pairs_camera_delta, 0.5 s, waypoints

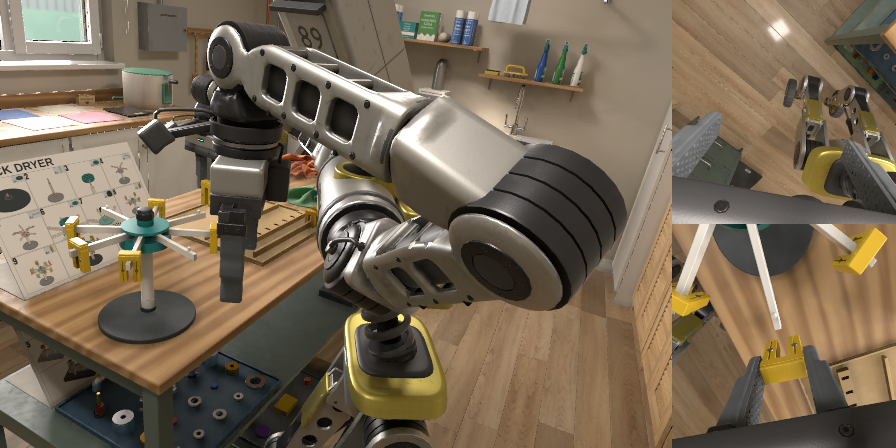R -286 -87 1095, -11 92 38, -81 -30 50, 35. L -103 41 523, -11 92 37, -4 -38 93, 110. Base. Camera 631, 11 -92 -37

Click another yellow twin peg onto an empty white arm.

R: position x=-13 y=+5 z=-30 rotation rx=-0.2 ry=+0.4 rz=+0.1 grip=-35 | L: position x=+0 y=+0 z=+0 | base forward=+0 left=+0 turn_left=+0.0
